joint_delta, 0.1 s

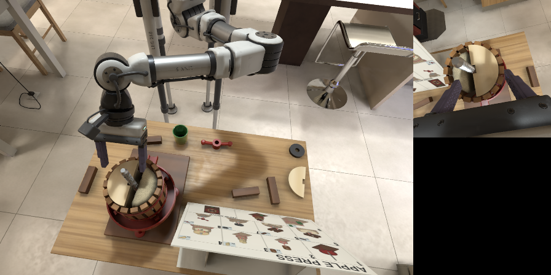R joints -35 103 77 110 101 84 -65, 764 -195 998, 50 -11 -86, -22 -98 0, 84. Torso joints 564. Base. Camera 995 -36 1504, -49 9 -86, 11 99 4

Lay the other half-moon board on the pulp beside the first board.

R454519482530478542424502 B500500500
